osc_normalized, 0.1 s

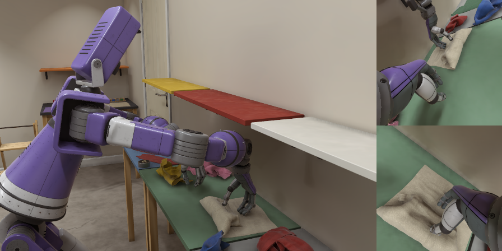R 548 -181 38, -52 3 -86, 86 3 -52, 56, tips 15 12 124, 21 82 126, 4 82 125, -13 83 121. L 472 46 53, 0 0 -100, -71 71 0, 22, tips 15 -29 124, 21 -65 125, 4 -65 125, -12 -66 122. Base. Camera 17 -1287 605, 31 93 -22, 95 -32 -2

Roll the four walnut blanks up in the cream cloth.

[-0.003, 0.001, 0.019, 0.002, -0.030, -0.006, -0.78, 0.000, -0.025, 0.004, 0.000, 0.035, 0.000, 0.000, 0.035, 0.000, 0.000, 0.035, 0.000, 0.045, -0.034, 0.001, -0.013, -0.015, -0.007, 0.54, 0.000, 0.000, 0.000, 0.000, 0.000, 0.000, 0.000, 0.000, 0.000, 0.000, 0.000, 0.000, 0.000, 0.000, 0.000]
